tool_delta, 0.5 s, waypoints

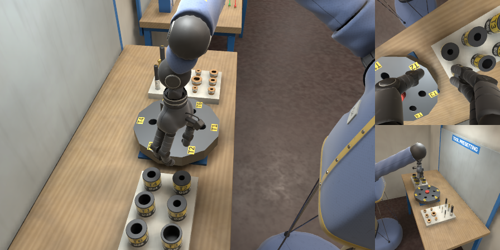R -32 652 574, -1 100 -1, -65 -1 -76, 61, tips 0 -43 177, 15 41 179, -15 41 179. Base. Camera 805, 0 70 72, 100 0 0

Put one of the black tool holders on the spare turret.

R594603514498500528501t500500500i500500500m500500500 B500500500
